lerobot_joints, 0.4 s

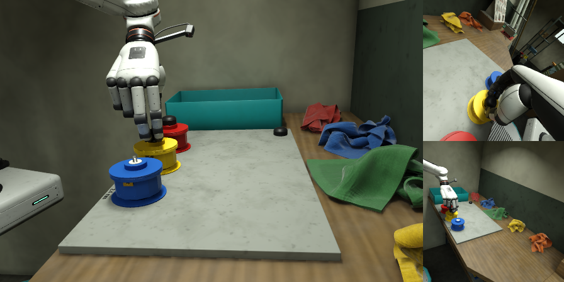R joints -41 6 108 -65 96 89, 491 193 904, 1 1 -100, 41 -91 0, 32, tips 21 38 176, 34 90 178, 9 92 178, -14 58 83, -30 58 75. Torso joints 355. Base. Camera 898 -397 1095, -40 87 -30, 92 40 -5
{"j1.pos": -40.6, "j2.pos": 5.6, "j3.pos": 108.0, "j4.pos": -65.0, "j5.pos": 95.7, "j6.pos": 88.9, "grip.pos": 23, "thumb_x.pos": 21.1, "thumb_y.pos": 38.1, "thumb_z.pos": 176.2, "index_x.pos": 33.7, "index_y.pos": 90.3, "index_z.pos": 178.2, "middle_x.pos": 8.9, "middle_y.pos": 91.8, "middle_z.pos": 177.7, "ring_x.pos": -13.6, "ring_y.pos": 57.9, "ring_z.pos": 83.2, "little_x.pos": -30.3, "little_y.pos": 57.7, "little_z.pos": 74.9, "t1.pos": 355.4, "forward.pos": 0.0, "left.pos": 0.0, "turn_left.pos": 0.0}

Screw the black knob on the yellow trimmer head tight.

{"j1.pos": -34.0, "j2.pos": 21.8, "j3.pos": 86.8, "j4.pos": -65.0, "j5.pos": 131.2, "j6.pos": 104.4, "grip.pos": 12, "thumb_x.pos": 22.4, "thumb_y.pos": 52.6, "thumb_z.pos": 172.7, "index_x.pos": 32.2, "index_y.pos": 82.1, "index_z.pos": 175.8, "middle_x.pos": 8.5, "middle_y.pos": 85.5, "middle_z.pos": 175.2, "ring_x.pos": -14.2, "ring_y.pos": 60.4, "ring_z.pos": 79.3, "little_x.pos": -30.5, "little_y.pos": 59.0, "little_z.pos": 72.7, "t1.pos": 355.6, "forward.pos": 0.1, "left.pos": 0.0, "turn_left.pos": 0.0}
